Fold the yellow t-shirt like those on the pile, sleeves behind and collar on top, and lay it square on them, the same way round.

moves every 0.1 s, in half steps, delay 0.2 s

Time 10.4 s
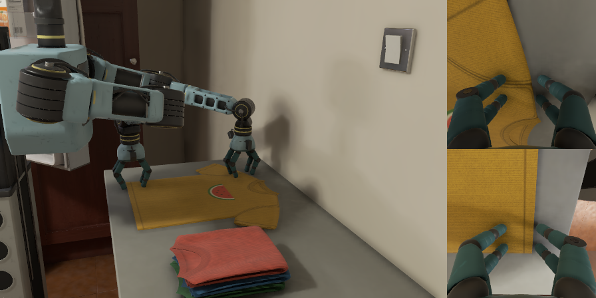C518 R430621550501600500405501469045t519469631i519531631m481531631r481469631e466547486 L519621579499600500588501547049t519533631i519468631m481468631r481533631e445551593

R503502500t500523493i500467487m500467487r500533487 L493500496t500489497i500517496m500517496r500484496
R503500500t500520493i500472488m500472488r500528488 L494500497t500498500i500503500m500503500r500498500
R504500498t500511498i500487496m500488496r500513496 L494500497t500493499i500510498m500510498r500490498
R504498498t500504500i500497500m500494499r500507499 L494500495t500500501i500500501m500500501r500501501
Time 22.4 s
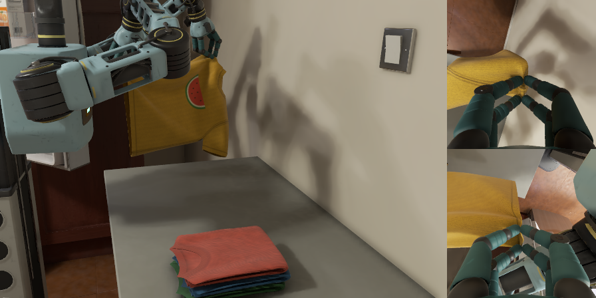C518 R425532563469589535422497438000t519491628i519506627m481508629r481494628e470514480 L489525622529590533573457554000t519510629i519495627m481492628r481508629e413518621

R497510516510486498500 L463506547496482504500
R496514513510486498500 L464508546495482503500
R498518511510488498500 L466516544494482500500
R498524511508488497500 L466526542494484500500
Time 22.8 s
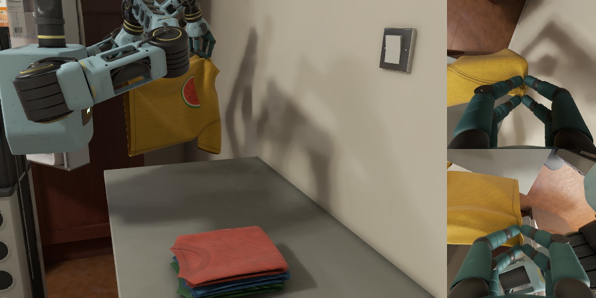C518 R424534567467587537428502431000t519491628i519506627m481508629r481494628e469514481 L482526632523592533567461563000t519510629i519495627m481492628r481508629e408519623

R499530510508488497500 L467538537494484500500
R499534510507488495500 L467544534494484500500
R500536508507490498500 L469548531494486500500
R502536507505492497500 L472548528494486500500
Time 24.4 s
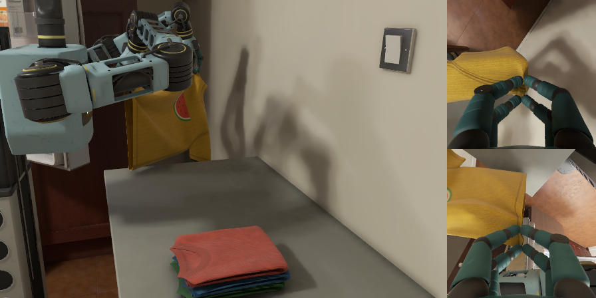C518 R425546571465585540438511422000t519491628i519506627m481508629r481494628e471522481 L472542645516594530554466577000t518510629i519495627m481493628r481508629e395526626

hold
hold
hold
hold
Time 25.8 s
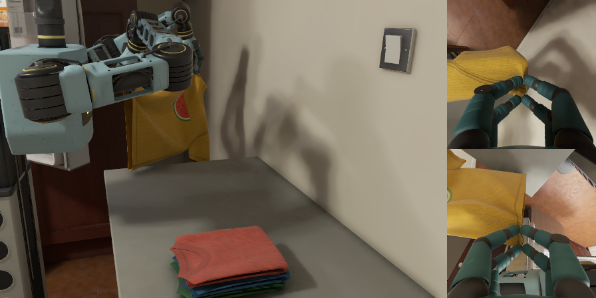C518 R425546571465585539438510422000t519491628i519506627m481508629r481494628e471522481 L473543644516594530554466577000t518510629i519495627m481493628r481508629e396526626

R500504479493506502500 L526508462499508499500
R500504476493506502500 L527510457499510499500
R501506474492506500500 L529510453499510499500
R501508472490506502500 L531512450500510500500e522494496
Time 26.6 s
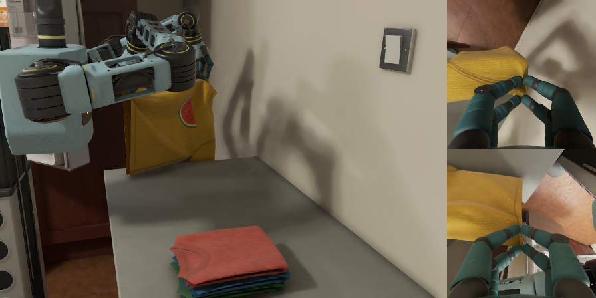C518 R426548563466588534432502427000t519491628i519506627m481508629r481494628e474521477 L483547629520594528562466570000t518510629i519495627m481493628r481508629e403525625

R508512467487510499500 L539514433499514499500
R508516464486512501500 L541514430496516499500
R509518463484514499500 L544514424496518499500
R509520460484514499500 L547514421496518499500
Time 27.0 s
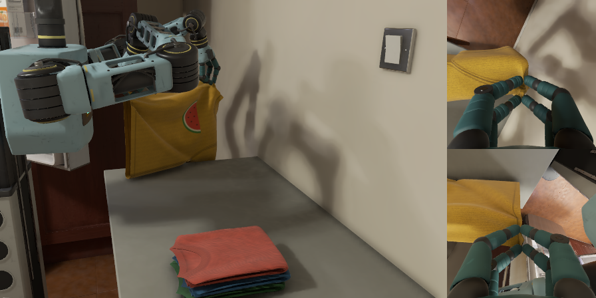C518 R427550559468590530428498430000t519491628i519506627m481508629r481494628e475521475 L489549620522594526567466566000t518510629i519495627m481493628r481508629e408525624

R510522458484514499500 L546514418496518499500
R512526457484514499500 L546514415496518499500
R513526455484514499500 L545516414494518497500
R514528454483514501500 L542518414493518499500
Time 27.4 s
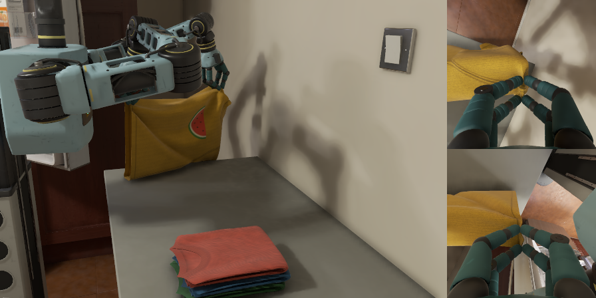C518 R429555551470592524422491438000t519491628i519506627m481508629r481494628e477521470 L498552605524595521574468559000t519510629i519495627m481493628r481508629e418525620

R514528454482512500500 L539520414493516499500
R516530452483510498500 L538522416494514500500
R514530451484508497500 L536526417494512500500
R516532450486508498500 L535530419494512500500e546506469
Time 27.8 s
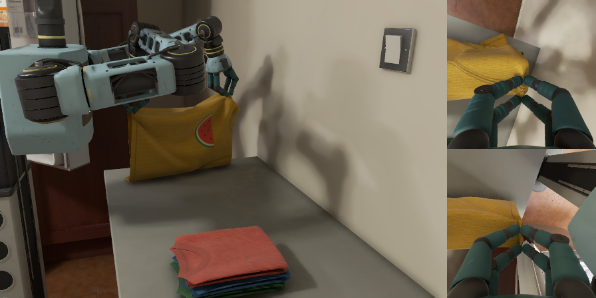C518 R432560544472594517418485445000t519491628i519506627m481508629r481494628e479522466 L506556591526595515579470553000t519510629i519495627m481492628r481508629e426526616

R516532450484508499500 L534534420493510499500e544506469
R517534448484508499500e511514470 L532534422493510499500e542506468
R517536448484508497500e510516471 L530536425493510499500
R517536448484508497500 L528538426494510500500
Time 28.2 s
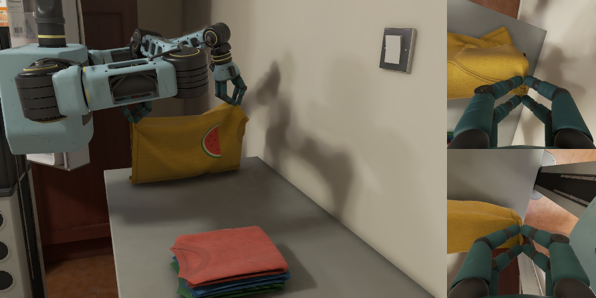C518 R435566535473596510415481450000t519491628i519506627m481508629r481494628e481523461 L512561577527596510583472549000t519510629i519495627m481492628r481508629e434527610

R516536450487506496500 L527538428496510499500
R517536451487506496500 L526538429497508500500
R517538451490504496500 L524538431499506499500
R514538451490504496500 L523542432499506499500
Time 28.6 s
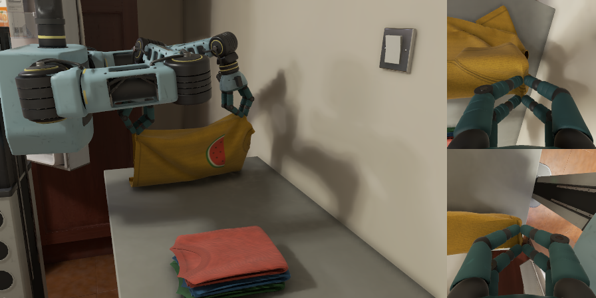C518 R438572527475597504413479456000t519491628i519506627m481508629r481494628e482525455 L517568565527596506585474545000t519510629i519495627m481492628r481508629e440530605

R514538451490504496500 L522542436
R514538454491504495500 L521542441499506499500
R515536457491502495500 L519542442
R513536458491502495500 L518540447500504500500
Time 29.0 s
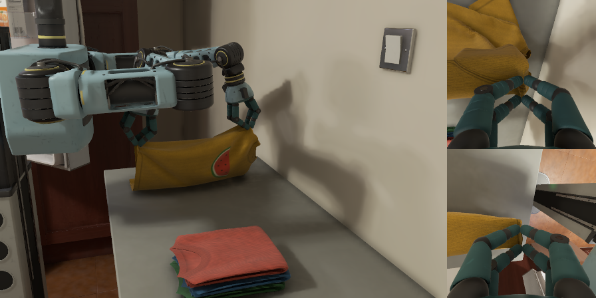C518 R441579519477597499411479459000t519491628i519505627m481508629r481494628e483527449 L521576555527596504587474543000t519510629i519495627m481492628r481508629e446532598

R512534460493502496500 L517540451501504499500
R511532461493502496500 L516538452
R511530464493502496500 L515536457499504499500
R510528468493502496500 L512532462499504499500
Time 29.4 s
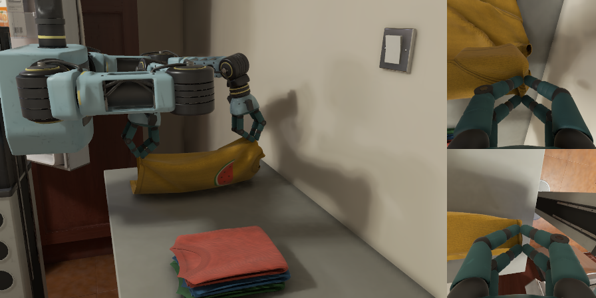C518 R444585512479598495410479461000t519491628i519505627m481508629r481494628e484529444 L524583546527596504588474541000t519510629i519495627m481492628r481508629e450535591

R506520478 L507522474
hold
R500502497
hold
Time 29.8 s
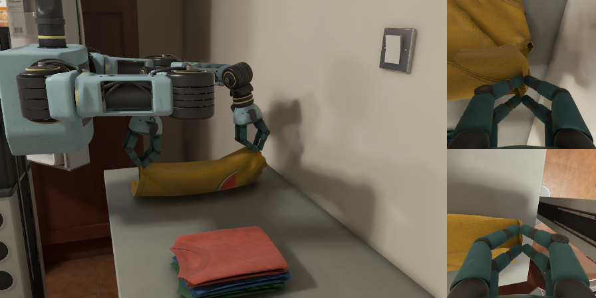C518 R445588508480598492410479462000t519491628i519505627m481508629r481494628e484530442 L526587541527596503588474539000t519510629i519495627m481492628r481508629e451537588

L497498500
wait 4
R500506494501502499500 L501506490
R502514489501504499500 L506516478501502501500
R505524480 L510524468501504501500
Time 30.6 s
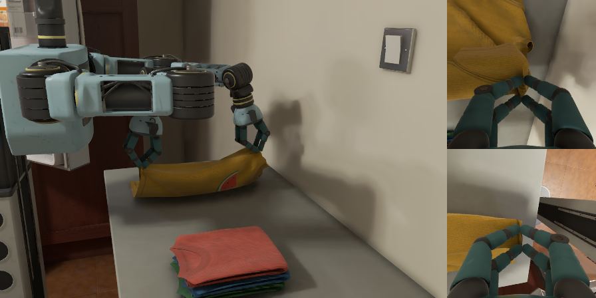C518 R445588508481598492410479462000t519491628i519505627m481508629r481494628e484530442 L526587541527596503588474539000t519510629i519495627m481492628r481508629e452537588

R504528477500504497500 L512528462501504501500
R507530477500504497500 L512532462501504501500
R507532477500506497500 L512534460501504501500
R507536477 L512538460500506503500
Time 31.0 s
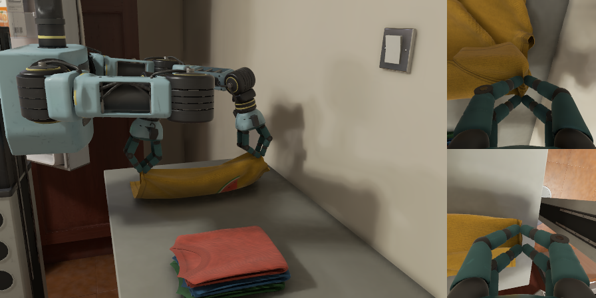C518 R446592505482598493409480464000t519491628i519505627m481508629r481494628e484532438 L528591536526596503589475538000t519510629i519495627m481492628r481507629e454539581

R506536476500506497500 L512538460500506503500
R504538477500506497500 L512538462500506503500
R506538478501506496500 L509538465501506501500
R505538480 L508538470
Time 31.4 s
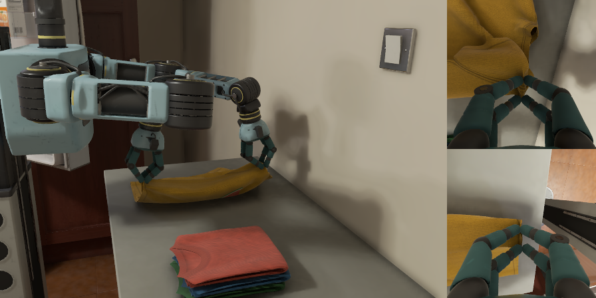C518 R448598502482598493408481467000t519491628i519505627m481508629r481494628e483534435 L530597530525597503590476535000t519510629i519495627m481492628r481507629e456541575

R505538483500504497500 L508538473500504500500
R503536484500502497500 L507536474499504501500
R504536487501502496500 L507536477500504503500
R504534487501502496500 L506534478
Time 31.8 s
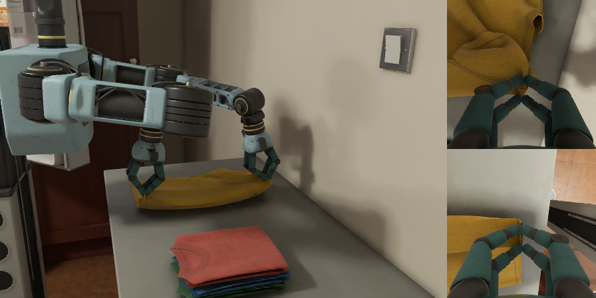C518 R449604498484598494406483469000t519491628i519505627m481508629r481494628e483537431 L532604525524597503592477533000t519510629i519495627m481492628r481507629e457544568

R502532489 L505530480501502501500
R501528490500504497500 L503528484
R501526493 L501526487500502500500
R500524494500502497500 L500522492499502501500
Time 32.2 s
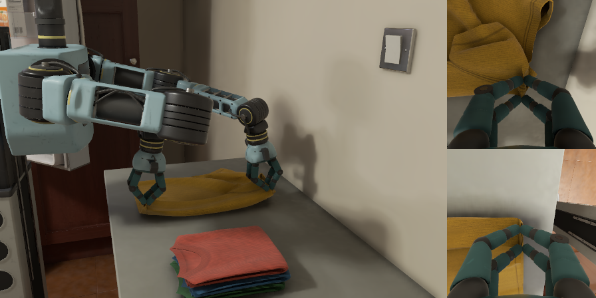C518 R450610496485599495406484471000t519491628i519505627m481508629r481494628e482539429 L534610521522598502593479531000t519510629i519495627m481492628r481507629e457546560

R501520496500502497500 L500518494
R500514497 L498512496
hold
hold
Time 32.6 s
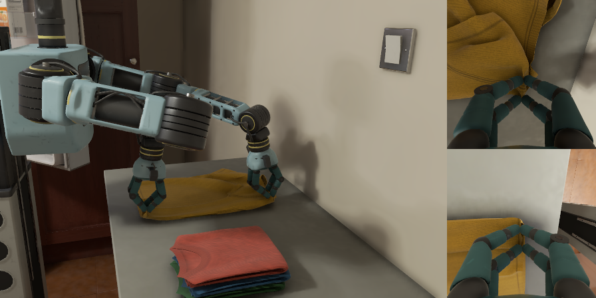C518 R450615495487599495405486472000t519491628i519505627m481508629r481494628e482541428 L534615519521598502593480530000t519510629i519495627m481492628r481507629e457548554

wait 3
L497498503
R497498503 L496498504
hold
hold
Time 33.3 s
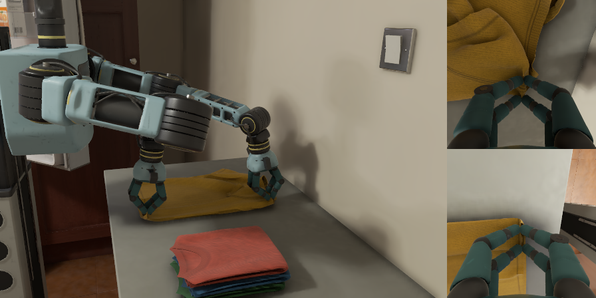C518 R450616495487599495405486472000t519491628i519505627m481508629r481494628e482541428 L534615518521598502593480530000t519510629i519495627m481492628r481507629e457548554

hold
R497500500
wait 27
R499504501500500497500 L497502503
R497508503503500494500 L497506503
R496512502504500493500 L497512503
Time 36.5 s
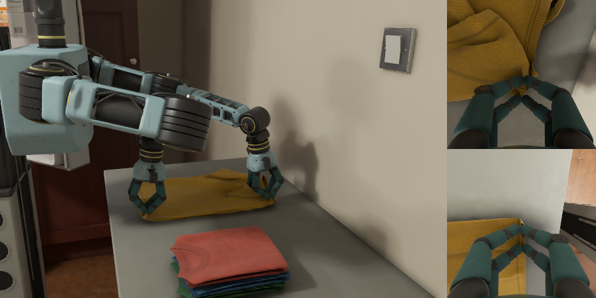C518 R450616495487599495405486472000t519491628i519505627m481508629r481494628e482542428 L534615519521598502593480530000t519510629i519495627m481492628r481507629e457548555

R496514502504500493500 L497512503
R496514502504500493500 L497512503
R496514502504500493500 L499510504
L500506503
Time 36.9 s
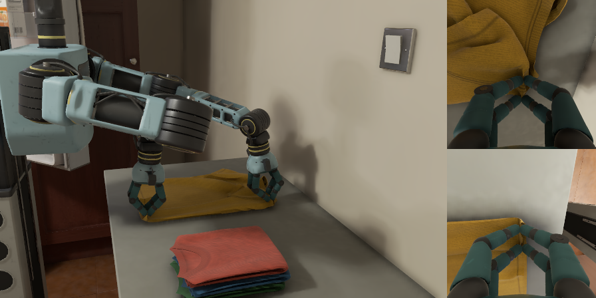C518 R450618495490599496405489472000t519491628i519505627m481508629r481494628e482542429 L534617519521598502593480530000t519510629i519495627m481492628r481507629e456549554

L500502503501500499500r500474483
L500500503t500487494i500516491m500519490r500481489
R499500501 L502498504t500498500i500501500m500503499r500497498
L502498504500500497500t500506502i500489503m500492502r500508502
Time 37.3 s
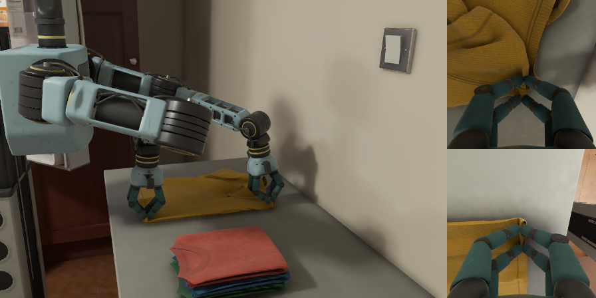C518 R450619495493600498404493472000t519491628i519505627m481508629r481494628e482543429 L535618519521598502593479530000t519510629i519495627m481492628r481507629e456549553

L502498504t500510502i500484504m500487503r500513502
L502498504501500496500t500511502i500482504m500485503r500515503
R497498500499500499500 L502498504t500507501i500489502m500490502r500510502
L503498503t500505500i500493500m500494500r500506500
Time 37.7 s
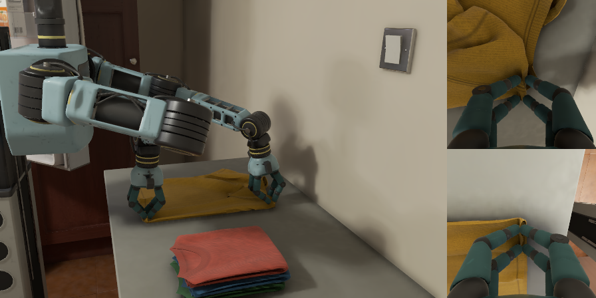C518 R450620495493600498404493472000t519491628i519505627m481508629r481494628e482543429 L536618520522598502593478530010t519515630i519488629m481488630r481512630e456549553

L503498503500500497500t500505500i500493500m500495500r500505500
R499500501 L501498501i500492500m500496500
L502498504500500497500t500505500i500491500m500495500r500505500
L502498504500500497500t500504500i500491500m500495500r500505500
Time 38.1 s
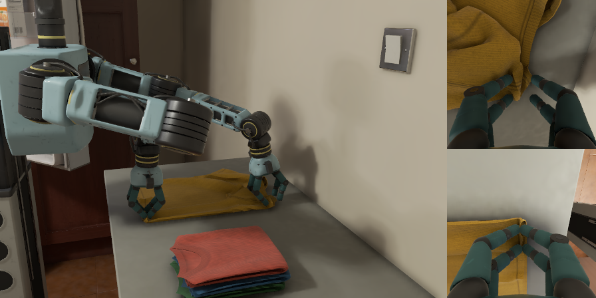C518 R450619495493600497404493472000t519491628i519505627m481508629r481494628e482543429 L537618520523597503593477530029t519523631i519477631m481477631r481523631e456549552

L502496504t500504500i500491500
L499492501500500497500t500502500
L497486500m500498500r500502500
L496478502500498500500t500501500
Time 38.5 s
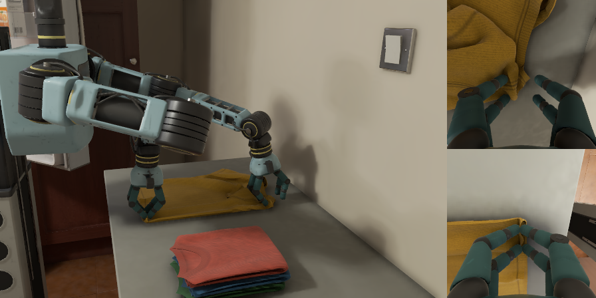C518 R450619495494600497404493472000t519491628i519505627m481508629r481494628e482543429 L538618521525597503592476530043t519529631i519469631m481472631r481528631e456549552

L495472503
L495468503i500503500r500501500
L493468502499498501500t500501500m500499500r500501500
L492466503
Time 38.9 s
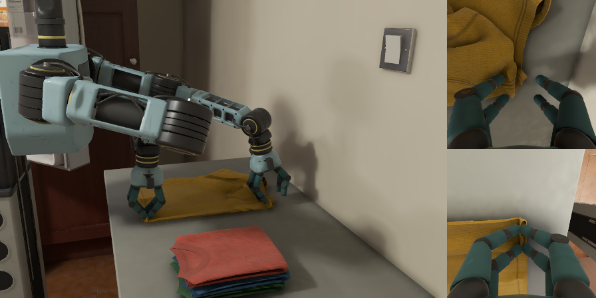C518 R450619495493600497404493472000t519491628i519505627m481508629r481494628e482543429 L538615521525597503592475530048t519530631i519465631m481471631r481529631e457548554

L492462506499496501500t500501500m500498500r500501500
L491460508499496501500t500501500r500501500
L489458509497494503500t500501500
L484456518497492506500r500501500
